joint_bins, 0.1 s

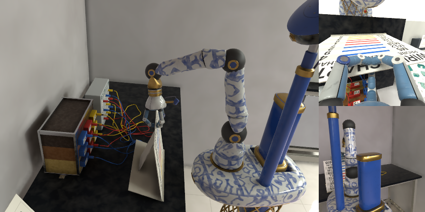R joints 16 6 -3 107 13 77 -73, 400 -58 274, -9 27 -96, 65 74 14, 0, tips 0 -7 132, 5 2 132, -10 5 131. Torso joints 569. Base. Camera 595 962 990, -16 -85 -50, -99 15 7

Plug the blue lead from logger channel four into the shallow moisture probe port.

128 136 128 121 129 127 128 10 128 128 128 128 128 128 128 128 128 128 128 128 128
